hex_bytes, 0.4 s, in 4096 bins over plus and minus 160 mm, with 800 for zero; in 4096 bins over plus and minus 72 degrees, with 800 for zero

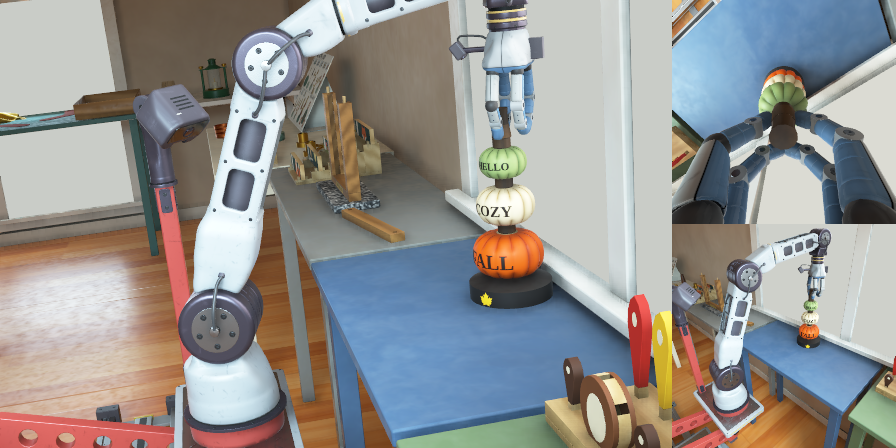R 247 239 1384, -1 100 0, 39 0 92, 20, tips 18 -18 147, 18 18 146, -18 6 142, -18 -5 142. Camera 512, -3 25 97, 99 11 0

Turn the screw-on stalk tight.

8427628087FD805CFFF4C800800800800800800800800800800800800
